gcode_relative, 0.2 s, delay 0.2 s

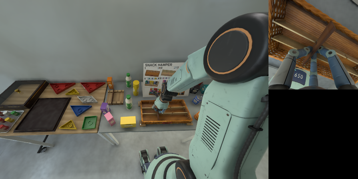R 328 -21 858, 1 5 -100, -15 -99 -6, 0, tips 0 -10 147, 6 4 146, -5 5 145. Base. Camera 49 200 1490, 62 -9 -78, -14 -99 0

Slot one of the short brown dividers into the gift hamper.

G91 G1 X-0.4 Y0.4 Z-0.7 A0.0 B0.0 C0.0 S0.0
M100 (thumb) 0.0 -9.2 5.1
M100 (index) 10.9 6.0 7.9
M100 (middle) -8.9 6.6 7.0
